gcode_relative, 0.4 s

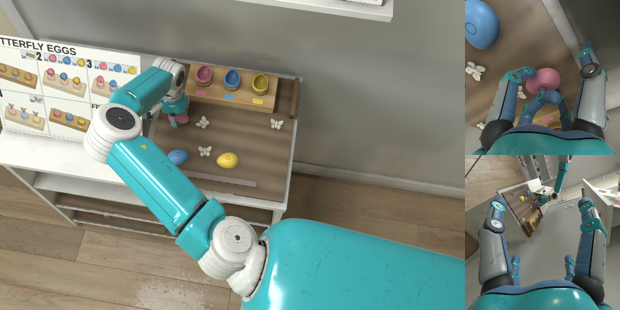R 426 -189 382, -9 95 -29, 90 20 38, 126, tips 0 -73 123, 72 0 123, 0 72 123, -72 0 123. L 443 535 50, -1 -1 -100, -22 97 -1, 44, tips 0 75 123, 21 0 125, 0 17 79, -33 0 126. Base. Camera -126 234 1221, 39 9 -92, 26 -97 1

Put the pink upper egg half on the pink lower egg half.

T2 G91 G1 X4.4 Y-0.8 Z11.7 A0.0 B0.0 C2.5 S44.8
